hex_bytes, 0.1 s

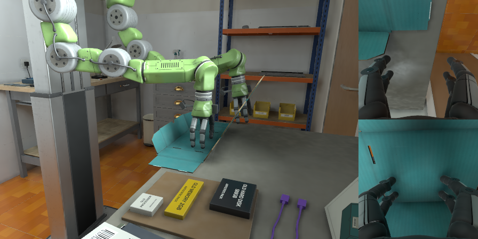R 88 322 889, 1 100 0, 38 -1 93, 90, tips 18 -53 146, 18 53 146, -18 53 146, -18 -54 146. L 294 289 1105, 22 97 -9, 37 0 93, 117, tips 19 68 148, 18 -66 149, -18 -65 148, -18 66 149. Base. Camera 1189, 0 27 96, 100 -1 0

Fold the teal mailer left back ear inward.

8008008008008008003BA8008008008008008008008008008008008008CA7CE7D48317FF7F22028007C881980085A82780086B8278007A6827800800800
